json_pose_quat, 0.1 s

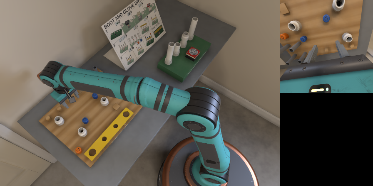R 712 424 132, 0 -1 -100, -27 96 -1, 60. Base. Camera 156 432 989, 40 -30 -87, -60 -80 0
{"arm": {"position": [0.712, 0.424, 0.132], "rotation": [0.000, -0.134, 0.991, -0.004], "gripper": 0.060}, "base": [0.000, 0.000, 0.000]}

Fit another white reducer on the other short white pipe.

{"arm": {"position": [0.712, 0.489, 0.114], "rotation": [0.000, -0.134, 0.991, -0.001]}}
